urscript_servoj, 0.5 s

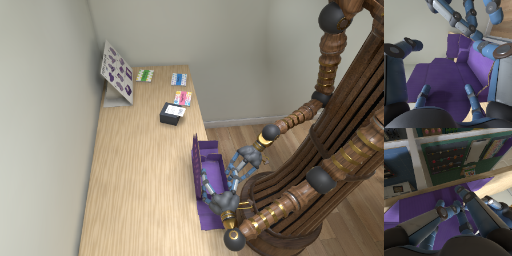R joints 0 -22 -29 112 -11 -50 -15, 482 53 59, 60 29 -74, 52 55 65, 0, tips 0 27 161, 32 5 190, -1 36 190, -30 3 189. L joints -1 14 23 67 74 -110 -55, 593 111 143, -2 -99 -12, -75 9 -66, 155, tips 0 87 179, 87 0 179, 0 -87 179, -86 0 179. Torso joints 560. Base. Camera 846 663 1107, -14 -67 -73, -99 16 5
servoj([0.0055, -0.3901, -0.5038, 1.9623, -0.1894, -0.8792, -0.2653]) # right
rq_move(255) # right
set_thumb([0.000, 0.027, 0.161]) # right
set_index([0.032, 0.005, 0.190]) # right
set_middle([-0.001, 0.036, 0.190]) # right
set_ring([-0.030, 0.003, 0.189]) # right
servoj([-0.0126, 0.2376, 0.3965, 1.1689, 1.2844, -1.9120, -0.9592]) # left
rq_move(53) # left
set_thumb([0.000, 0.087, 0.179]) # left
set_index([0.087, 0.000, 0.179]) # left
set_middle([0.000, -0.087, 0.179]) # left
set_ring([-0.086, 0.000, 0.179]) # left
set_torso([0.560])
set_base([0.000, 0.000, 0.0000])

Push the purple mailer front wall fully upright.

servoj([0.0055, -0.3772, -0.5009, 1.9581, -0.1755, -0.8890, -0.2703]) # right
set_thumb([0.000, 0.029, 0.158]) # right
set_index([0.032, 0.006, 0.189]) # right
set_middle([-0.001, 0.034, 0.189]) # right
set_ring([-0.034, 0.003, 0.190]) # right
servoj([-0.0062, 0.2157, 0.3962, 1.1445, 1.2947, -1.9012, -1.1250]) # left
rq_move(52) # left
set_index([0.088, 0.000, 0.179]) # left
set_ring([-0.111, 0.010, 0.172]) # left
set_base([0.000, 0.000, 0.0002])
